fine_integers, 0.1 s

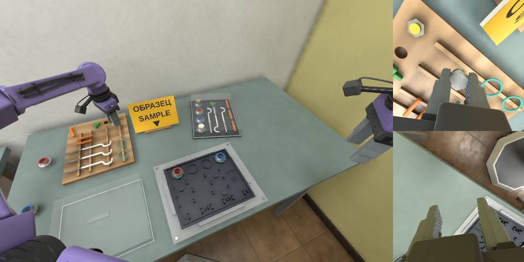R 440 -299 1110, 0 0 -100, -98 20 0, 50. L 544 461 932, 1 1 -100, -43 -90 -1, 23. Base. Camera 127 17 1433, 65 15 -74, 22 -98 0
44023,-29879,111011,19866,-24297,-10,4984,54445,46102,93240,-30548,6891,-138,2290,0,0,0

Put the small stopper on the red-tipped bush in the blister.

44063,-29888,110986,19872,-24305,1,4984,50748,38008,93225,-30643,6925,-48,1495,14,-3,4
